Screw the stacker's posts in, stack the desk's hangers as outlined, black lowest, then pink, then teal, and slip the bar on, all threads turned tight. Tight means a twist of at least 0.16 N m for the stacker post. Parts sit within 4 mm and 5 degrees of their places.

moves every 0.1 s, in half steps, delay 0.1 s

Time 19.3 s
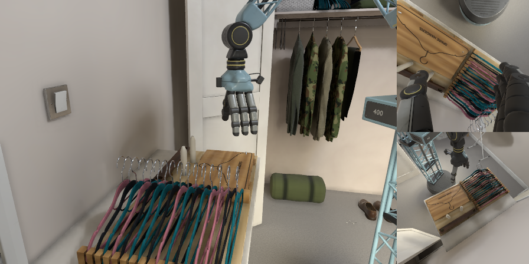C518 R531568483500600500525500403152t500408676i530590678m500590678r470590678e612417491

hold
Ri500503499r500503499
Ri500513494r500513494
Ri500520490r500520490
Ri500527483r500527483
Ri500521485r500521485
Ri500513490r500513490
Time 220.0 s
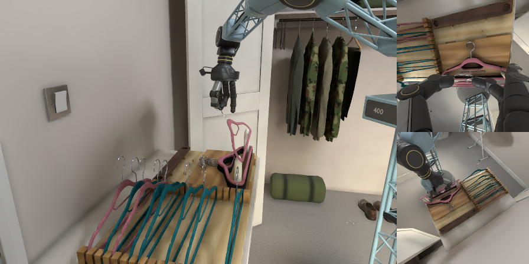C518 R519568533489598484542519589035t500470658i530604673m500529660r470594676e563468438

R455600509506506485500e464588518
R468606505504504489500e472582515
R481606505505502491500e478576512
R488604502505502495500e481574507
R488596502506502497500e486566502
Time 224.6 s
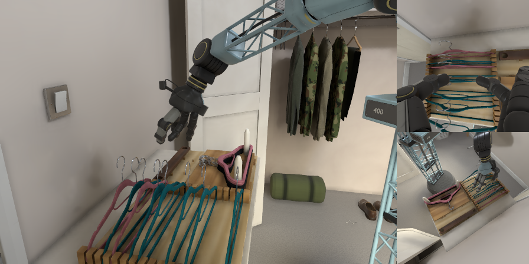C518 R474573451448585495529523593055t500460663i530622659m500538665r470624657e589474382

R474512427499498516500e526520463
R482510452500498512500
R490504475499500508500i500503497
hold
hold
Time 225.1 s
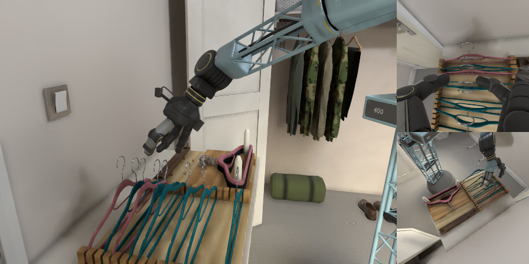C518 R468575436438579494525526593055t500460663i530621660m500538665r470624657e596478374

R500500500
Ri500503497
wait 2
R488516504t500502498i500505496m500498498
R477532506t500503499i500504496m500496499r500499501
R469544507t500501498i500504496m500499498r500500499e469540511
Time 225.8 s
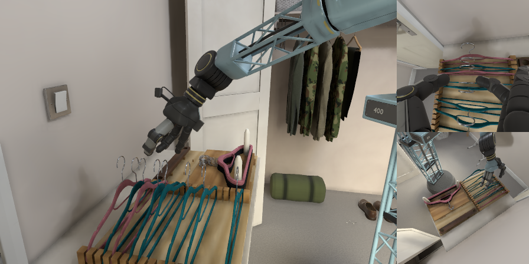C518 R468576437438578494525527593054t500460663i530621661m500538665r470624657e595479374

R469544507t500503496m500499498e471540511
R473538506t500501500i500500501m500497499r500499501e475536510
R479532505t500499500i500501500m500499498r500501499
R488518502t500502498m500497497r500501500
Rt500506498m500497498
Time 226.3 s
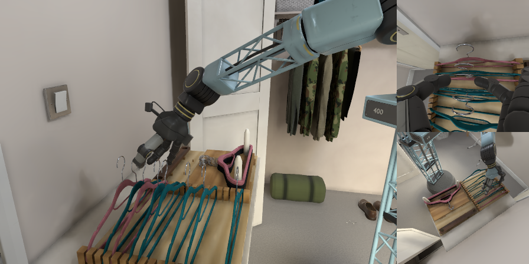C518 R460587438439579494525526593048t500462660i530624657m500534662r470624657e588488377

Rt500504498m500497499
Rm500495500
R500500502t500502500m500495500
Rt500505500
Rt500504500i500499501m500498499r500499501
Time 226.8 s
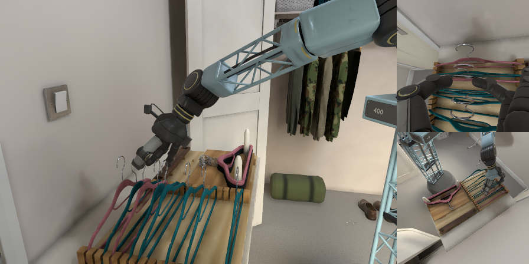C518 R460588438438578494525527593038t500467657i530625657m500529660r470625657e587488377

Rt500505499i500494505m500494498r500496504
Rt500507498i500493506m500490496r500492507
Ri500492506r500491507
Rt500507497i500492506r500492507
Ri500492506r500492506
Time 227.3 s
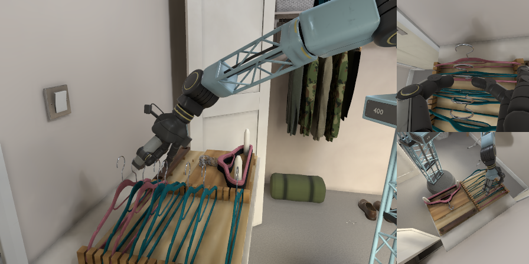C518 R460587438438578494525527593035t500469658i530618663m500528660r470618663e587488378

Ri500492505r500492505
Ri500492505r500492505
Ri500492505r500494504
Ri500492505r500493504
R500494500i500492504r500495503
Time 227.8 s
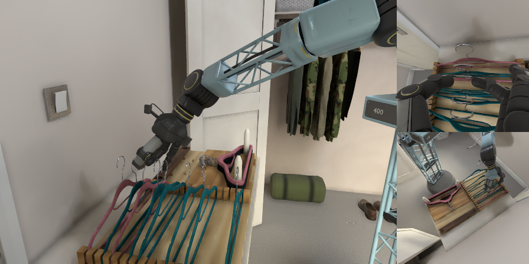C518 R460588438438578494525527593035t500469658i530606671m500528660r470606671e587488377

R500470500
R500440500i500496502r500498501e511466502
R500408500i500496502e519448503
R498386502e524434508
R500372512e523428515
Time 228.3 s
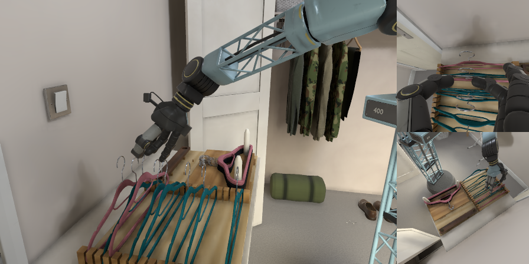C518 R460576438438578494525527593035t500469658i530596676m500528660r470600674e590482378

R504374526r500499500e520430521
R514394559500498498500e505436534
R523420593499498496500r500498501e488446549
R528454621497498494500r500497501e471460561
R532482633497498494500e461472569
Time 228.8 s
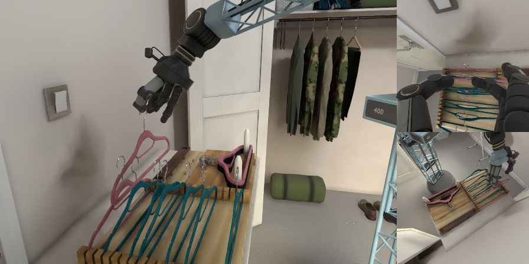C518 R462547450439579494524526593035t500470658i530594677m500528660r470599675e593464385

R534498636499498494500e455480574
R535498638499498494500r500499500e454482576
R540500637499500494500e456486578
R550500632499500494500e463486575
R573500612499498494500e480478562
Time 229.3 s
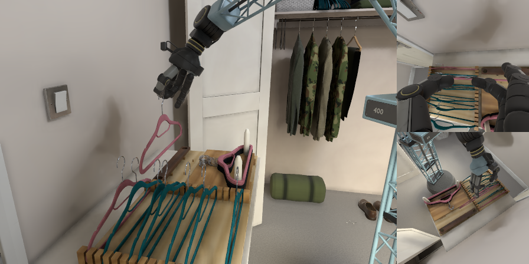C518 R472545485443582491524527593035t500470658i530594677m500528660r470595676e582458404

R598498592499498494500e495470545
R619498562499500494500e514462522
R632498539499500494500e527458506
R638500524499498494500e535456501
R639500522499498494500e535458502
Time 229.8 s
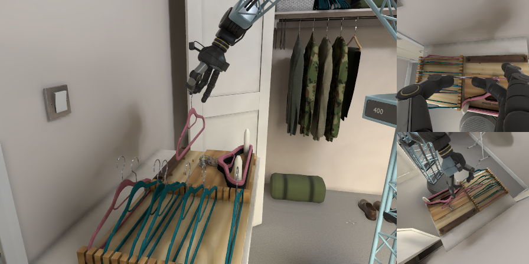C518 R498545506447584490524527593035t500470658i530594677m500528660r470595676e582450414

R639500522499498494500e533458505
R639500520499498492500e530460509
R639500520e529462514
R637502522499500492500e526464520
R628514530e509474533
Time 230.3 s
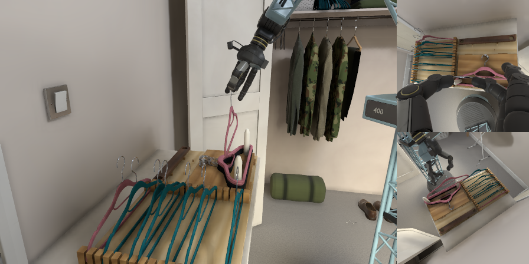C518 R535545512450586488524527593035t500470658i530594677m500528660r470595676e591439416

R608526539499498494500e490486548
R554540546e465508558
R498544549499500494500e448528557
R446536541498502486500e445544533
R414520532496502478500e447556513
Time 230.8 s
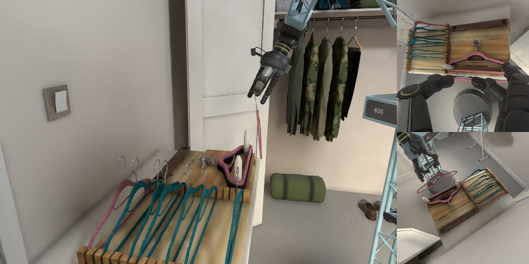C518 R555552522452587487525527593035t500470658i530594677m500528660r470595676e587437429

R397516525495504468500e442570507
R392524523494508462500e435582514
R395540525494510464500e433590523
R401552524497510470500e436594531
R412568520500508476500e442594530
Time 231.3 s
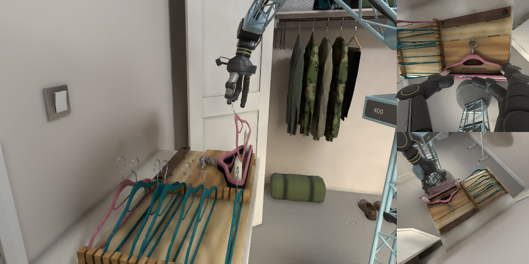C518 R530560530478596484537523590035t500470658i530594677m500528660r470595676e570456434

R424580518503508479500e450592526
R438592516503508481500e455592523
R451598512506506485500e462590518
R465604508504504487500e470586515
R476608504504504489500e474584514
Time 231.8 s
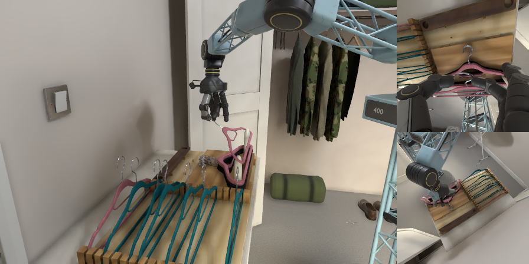C518 R512581535498599486547513587035t500470658i530594677m500528660r470595676e557481441

R484606503505504493500e481572507
R488600502505502495500e486566502
R492588501507502495500e488562502
R492576501507502493500e490560502
R492564501505500493500e492556503
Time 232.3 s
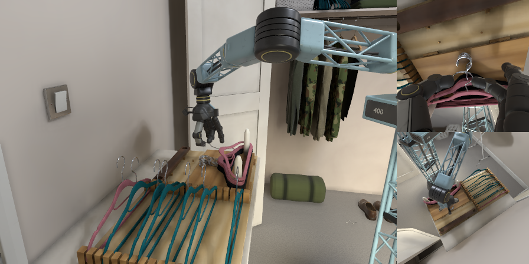C518 R508608536507599490550505587035t500470658i530594677m500528660r470595676e552501444

R496552501503500493500
R498528500
R500508498
hold
hold
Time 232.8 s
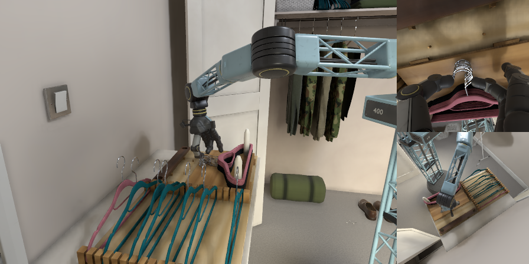C518 R507619536512599493550500586034t500470658i530594677m500528660r470595676e550511445

Rt500506498m500493498
Rt500502499m500497499
Rt500499500m500501500
hold
Rt500498500
Rt500498500m500502500
Rt500496500m500504500
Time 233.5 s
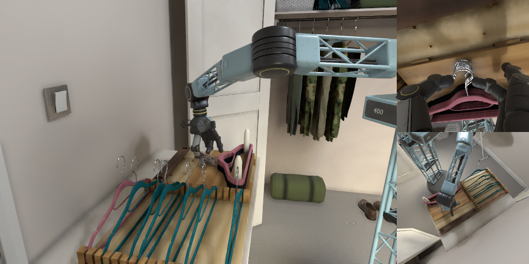C518 R507619536511599493550501586036t500469658i530594677m500528660r470595676e551510445

Rt500496500i500514493m500504500r500513493
Ri500517491m500503500r500520489
Ri500517490r500520488
Ri500513490r500516489
Ri500511491r500511492
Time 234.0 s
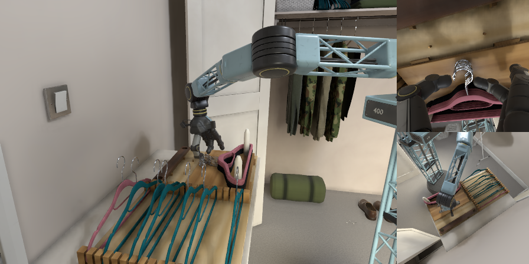C518 R507619536511599493550501586044t500465658i530610668m500533660r470613666e551510445

R500494500t500498501i500510492m500502501
R500472500i500507494r500503497
R498444498m500502502
R494414489500498502500t500497503m500503504r500503497e509454478
R488400474503498506500t500498502i500501499m500502503r500505496e514442461
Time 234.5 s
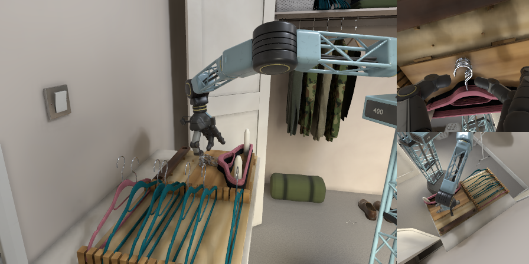C518 R506614536511599493550501586048t500463659i530623658m500535661r470621660e551506444

R471404446504496514500t500497504m500502503e523432440
R456418418503494518500r500502498e530434424
R446432401504492522500e535446415
R443442396502492524500e539450415
R442446394502494526500t500500499e542454418
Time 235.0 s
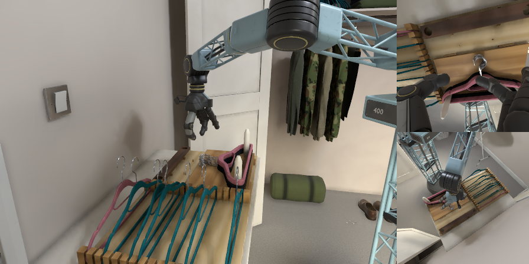C518 R497591520498600496546504589055t500460664i530624657m500538666r470625657e558490428

R442444394502494526500e544456422
R442448392502494524500e545462426
R440452394502494524500e546466432
R440462392500494526500e546474434
R440470390501494528500e544480436
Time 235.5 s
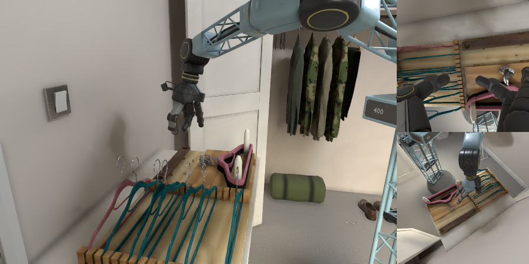C518 R481577492476597497539512591054t500460663i530624657m500538666r470625657e569480407

R440480390501496528500e543488438
R440490390500496526500e539498443
R440500390498496527500e534510446
R440508392498496527500e530514450
R445512399498498527500e526516457
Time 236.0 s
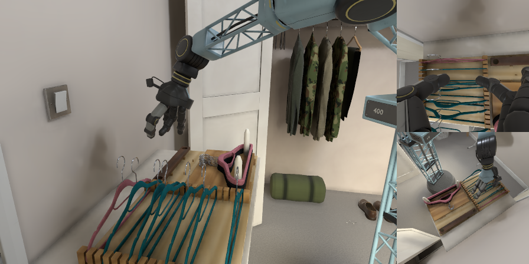C518 R464572463454589496531520593054t500460663i530624657m500538666r470625657e579478392

R451514411498498523500e522522462
R463512433499498518500e516522471
R474510454500498512500e509518480
R486504478499500508500
R495502493
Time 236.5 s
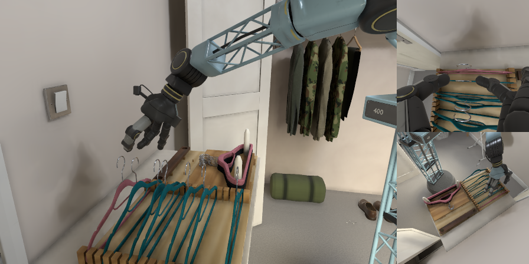C518 R452575442440579494525526593054t500460663i530624657m500538666r470625657e584483383

hold
R500500500
R500500500
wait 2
R488516504t500501498m500499498
R477532506t500502500i500499501m500497499r500499501
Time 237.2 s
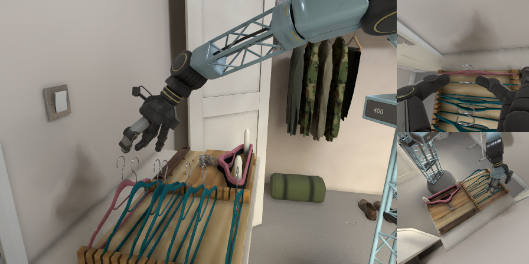C518 R451575441438578494525527593054t500460663i530624657m500538666r470625657e585483382

R469544507t500501498i500501500m500499498r500500499e472538517
R469542509t500503496m500499498r500500499e472540517
R473540506t500501500i500499501m500497499r500499501e474536516
R477532506t500499500i500499500m500500498r500501500e480524515
R486518504t500502498m500497497e489516508
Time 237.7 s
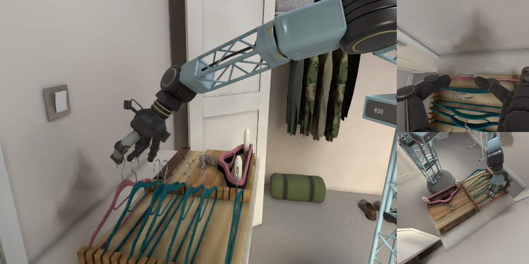C518 R444586443438579494525526593049t500463660i530624657m500535663r470624657e578492387

R496504503t500506497i500501499m500497497
Rt500504499m500496499
Rt500503500m500495500
Rt500501500m500495500
Rt500504500
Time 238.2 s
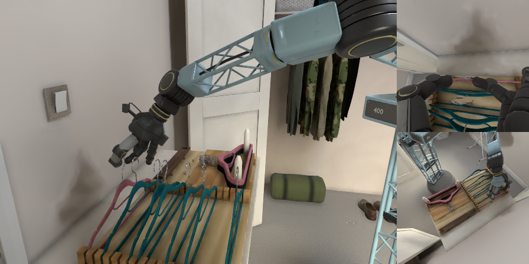C518 R443588443438578494525527593039t500467658i530625657m500529660r470625657e577494387

Ri500499501m500499499
Rt500505499i500496504m500496498r500497502
Rt500506498i500493506m500491497r500493506
Rt500506497i500493506m500490496r500493506
Rt500507497i500492506r500492506
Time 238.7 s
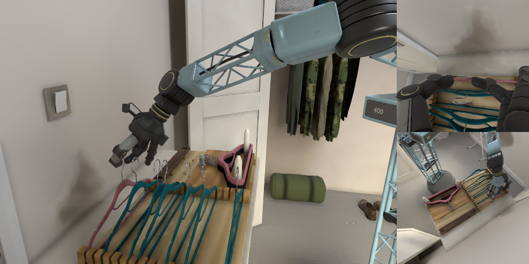C518 R443587443438578494525527593035t500469658i530620661m500528660r470620661e577494387

Ri500492506m500489496r500492506
Ri500492506r500492506
Ri500492505r500492505
Ri500492505r500492505
Ri500492505
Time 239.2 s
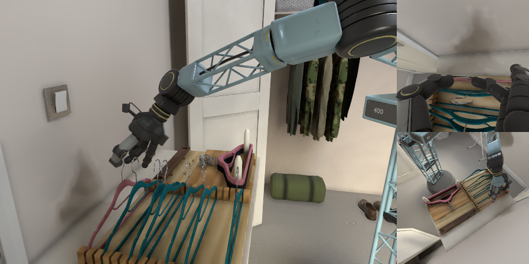C518 R443587443438578494525527593035t500469658i530608670m500528660r470607670e577494387

R500494500i500492504r500494503
R500470500
R500440500r500496502e508468501
R500406500i500496502r500495502e514452502
R500386502e517440505
